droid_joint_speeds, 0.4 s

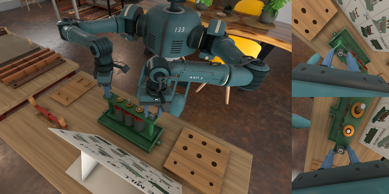R joints 93 39 -83 106 -85 98 -48, 436 -141 988, 1 0 -100, 90 43 1, 41. L joints 98 26 -90 92 97 -93 93, 473 80 988, 1 0 -100, 44 -90 1, 40. Torso joints 359. Base. Camera 846 181 1475, -66 -24 -72, -38 92 5

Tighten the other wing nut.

[-0.01, 0.00, 0.00, 0.01, -0.01, 0.00, -0.09, 0.99, 0.01, -0.01, -0.01, 0.00, 0.00, 0.00, 0.12, 1.00, 0.002, 0.000, 0.000, 0.000]
